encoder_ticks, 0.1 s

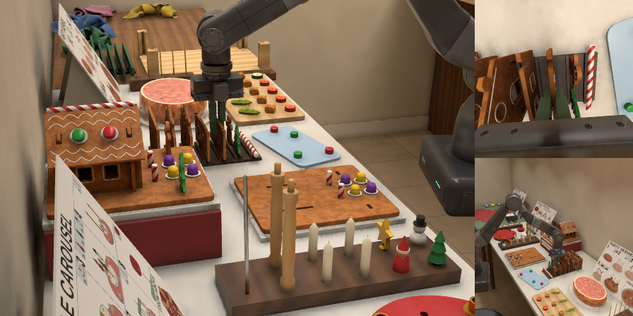R joints 0 51 70 0 59 74, 649 -63 69, 0 0 -100, -96 -28 0, 6. Torso joints 435. Base. Camera 562 1266 580, 3 -91 -40, -100 -3 0
2046,2632,2842,2052,2717,2885,6,435,0,0,2048

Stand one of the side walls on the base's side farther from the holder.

2047,2626,2840,2052,2725,2885,7,435,0,0,2048
